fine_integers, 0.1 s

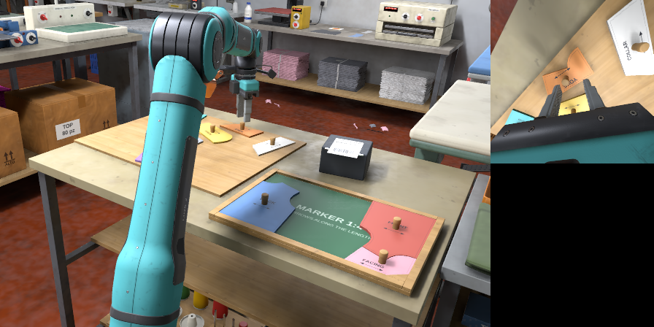R 874 119 865, -1 -1 -100, -71 -70 1, 42. Camera -429 -352 1322, 86 30 -41, 35 -94 5
87431,11865,86474,28909,-12052,-62,4173

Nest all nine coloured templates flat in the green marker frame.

88554,12361,86207,29049,-11997,-65,4173
